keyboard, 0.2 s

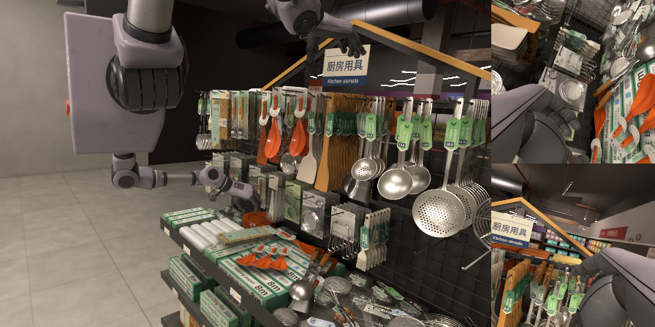R 194 -98 780, 25 78 58, 83 -48 29, 96, tips 15 -12 123, 26 105 124, 5 106 125, -16 106 122, -40 102 103. L 42 452 1218, 36 84 41, -93 26 28, 34, tips 15 -22 124, 23 -71 125, 5 -71 125, -13 -72 122, -33 -72 109. Base. Camera 709, 1 21 98, 100 -5 0

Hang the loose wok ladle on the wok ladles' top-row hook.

B 1 -55 -2.6
